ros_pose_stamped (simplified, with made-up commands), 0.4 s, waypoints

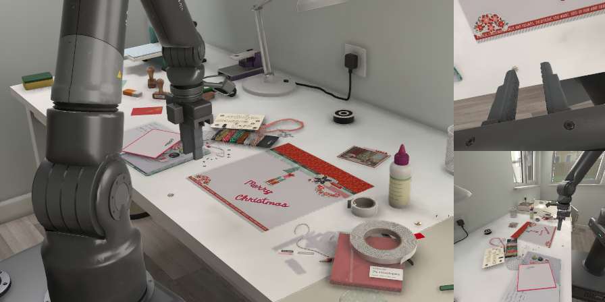R 437 224 111, 0 -1 -100, -13 -99 1, 30. Camera -360 -784 702, 60 68 -42, 73 -68 -5
pose: {position: {x: 0.4371, y: 0.2239, z: 0.1111}, orientation: {x: 0.998, y: -0.066, z: 0.001, w: 0.003}}
gripper: {position: 0.0296}

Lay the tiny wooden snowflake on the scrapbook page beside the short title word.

pose: {position: {x: 0.4008, y: 0.2673, z: 0.0561}, orientation: {x: 0.997, y: -0.081, z: 0.001, w: 0.003}}
